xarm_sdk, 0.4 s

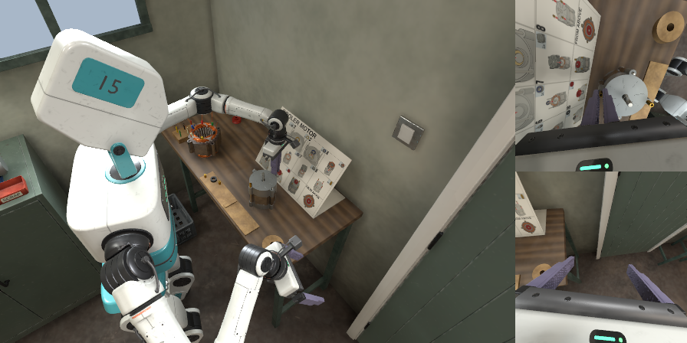R 490 -297 1021, 61 3 -79, 4 -100 0, 128. L 563 210 929, 0 -1 -100, -76 -64 1, 9. Camera 243 -632 1891, 19 65 -73, 96 -28 0
right.set_servo_cartesian([489.9, -297.0, 1020.9, 179.9, -37.4, 2.6])
right.set_gripper_position(850)
left.set_servo_cartesian([563.2, 209.9, 929.0, 179.7, -0.3, -49.9])
left.set_gripper_position(60)

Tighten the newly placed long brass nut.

right.set_servo_cartesian([489.8, -296.9, 1021.3, 179.9, -37.5, 2.6])
left.set_servo_cartesian([562.4, 211.1, 929.0, 180.1, -0.2, -101.5])
left.set_gripper_position(0)
